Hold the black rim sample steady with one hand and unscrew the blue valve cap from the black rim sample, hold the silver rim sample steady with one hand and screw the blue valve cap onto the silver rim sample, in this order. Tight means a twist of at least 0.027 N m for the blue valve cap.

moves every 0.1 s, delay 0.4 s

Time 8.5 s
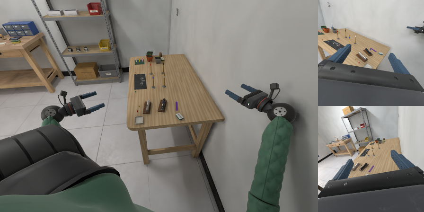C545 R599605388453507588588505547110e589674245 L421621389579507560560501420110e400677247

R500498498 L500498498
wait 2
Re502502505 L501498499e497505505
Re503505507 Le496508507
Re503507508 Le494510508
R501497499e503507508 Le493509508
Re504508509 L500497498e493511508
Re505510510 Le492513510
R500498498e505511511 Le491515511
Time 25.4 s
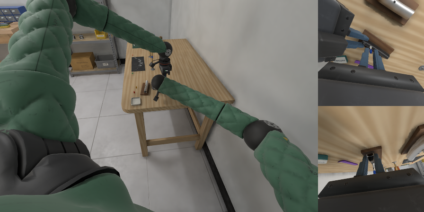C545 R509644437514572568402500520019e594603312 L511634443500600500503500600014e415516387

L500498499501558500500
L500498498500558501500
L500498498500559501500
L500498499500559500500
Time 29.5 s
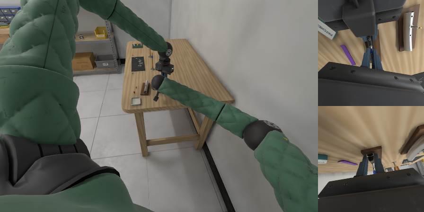C545 R509644437513572568402500519019e594604312 L511634443500600500407500536007e432497384

L500498498500442500500e525497501
L500498498500441500500e515504503
L500498498500442500500e507509505
L500498498500446500500e504511506
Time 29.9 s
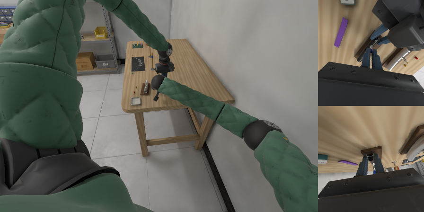C545 R509644437513572568402500519019e594603312 L511634443500600500407500463007e440490382

L500498498500465500500
L500498498500486500507
hold
hold
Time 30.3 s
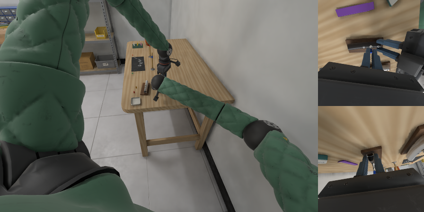C545 R508644437513572568402500520019e594603312 L511633443500600500474500403007e446487380

hold
L500499499500504500500
L500499499500523500500
L500498499500544500500
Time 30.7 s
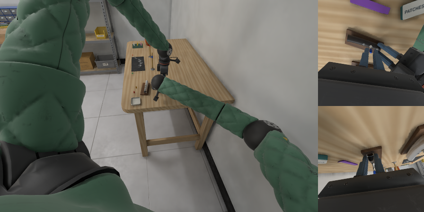C545 R508644437513572568402500520019e594603313 L511633443500600500495500400014e447486380

L500498499500556500500
L500498499500558500500
L501498499500559500500e479530511
L501498499500558500500
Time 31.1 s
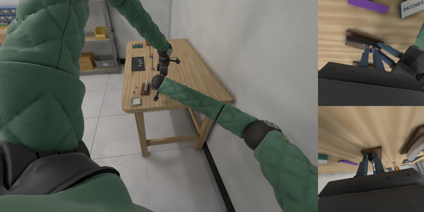C545 R508644437513572568402500520019e593603313 L511634443500600500474500403014e441490381

R501501499 L501498498501559500500
L500499498501559500500
L500498499500559500500
L500498499500558500500
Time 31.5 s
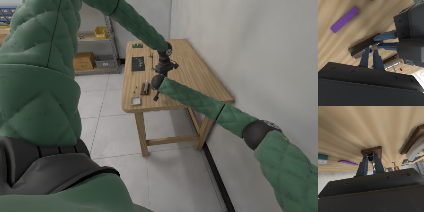C545 R509644437513572568402500520019e594604312 L511634443500600499411500453014e430499384

L500498498500558500500
L500498498500558500500
L501498499500558501500
L500499499500559501500
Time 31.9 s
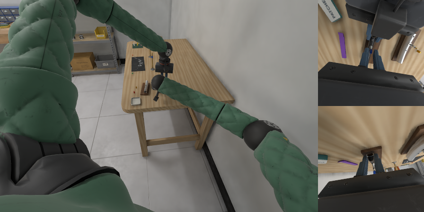C545 R509644437513572568402500520019e594604312 L511634443500600500403500525014e423505385

L501498499500558500500
L500499498500558500500
L500498499501559500500
L500498498501558500500
